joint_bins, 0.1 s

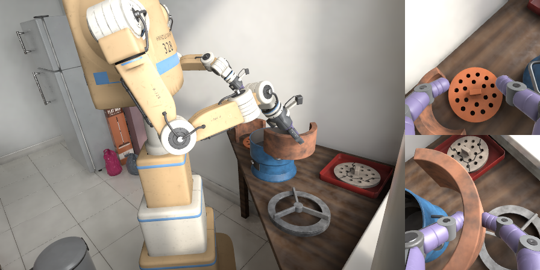R joints 14 4 -19 97 -23 -67 133, 490 -122 269, 58 23 -78, 11 -97 -21, 11, tips 0 -14 145, 0 14 146. L joints -4 42 -13 114 -32 -53 156, 418 353 255, 64 0 -76, -1 -100 0, 51, tips 0 34 146, 0 -34 147. Torso joints 685. Base. Camera 224 -899 682, -6 90 -43, 99 1 -11

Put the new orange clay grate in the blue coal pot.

128 128 128 128 128 128 128 0 128 128 128 128 128 128 128 128 128 128 128 128 128 103 128 128 128 128 128 128 128 127 128 132
